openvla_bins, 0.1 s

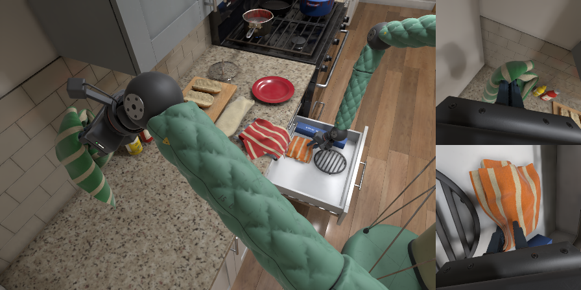R 553 6 1682, -46 33 83, -76 -62 -17, 20. L -257 -18 545, -78 23 59, 23 -76 61, 4. Base. Camera 1366, -8 -64 -76

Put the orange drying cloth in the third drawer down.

130 128 126 128 128 128 46 128 128 128 128 128 128 2 128 128 128
